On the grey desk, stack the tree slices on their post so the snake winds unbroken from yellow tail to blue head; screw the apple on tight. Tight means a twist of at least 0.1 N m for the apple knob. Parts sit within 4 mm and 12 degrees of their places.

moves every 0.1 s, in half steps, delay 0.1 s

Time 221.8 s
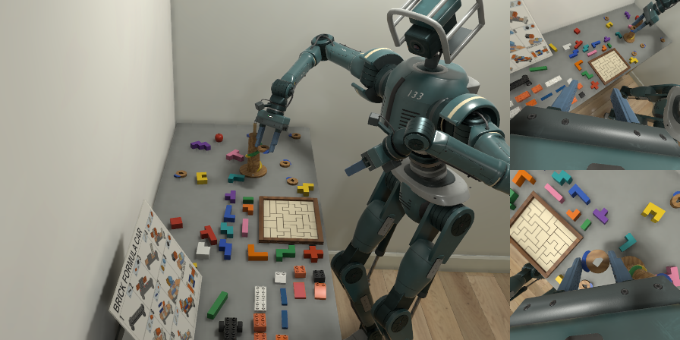C530 R515746710474590466420500560048e569678790 L571687581450571550571500570062e667677542

R493484515500538498500
R494484515500538500500
R496484516500538500500
R496484518500538500500
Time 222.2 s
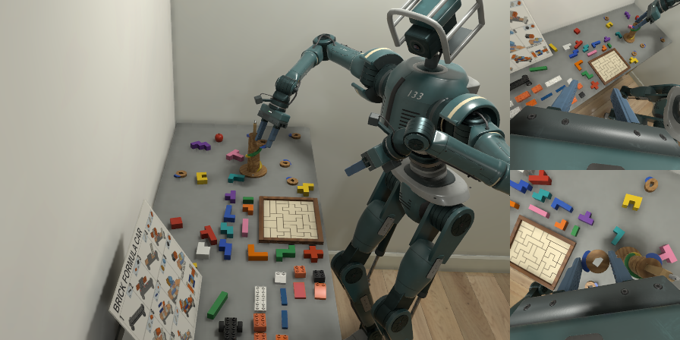C530 R514742714465590475441500581048e570678791 L571687580450571550571500570062e667677542

R496486518500538500500
R496486518502538500500
R496484516502538500500
R498484516500540500500
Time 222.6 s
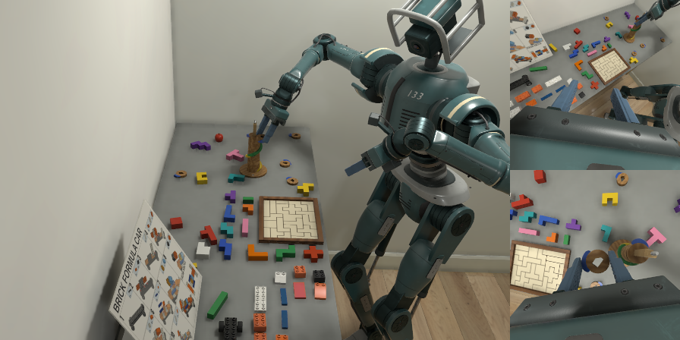C530 R513739718459590486466499594048e570678791 L571687581450571550571500570062e667677542

R500484516500538500500
R500484516500538500500
R500484516500538500500
R500486516500538500500
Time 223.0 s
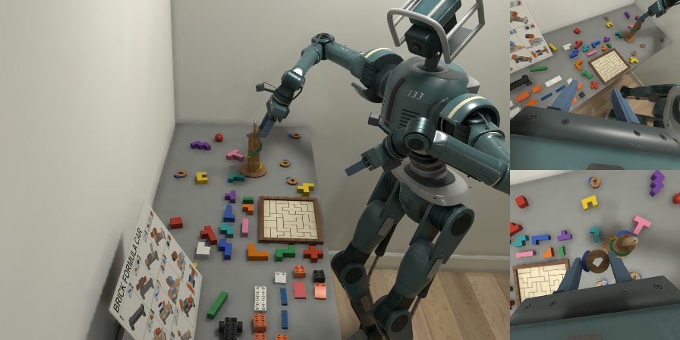C530 R513735721456590499495499600048e568677790 L571687581450571550571500570062e667677542

R500484516500538500500
R502484517500538500500
R502486517500538500500
R502486517500538500500
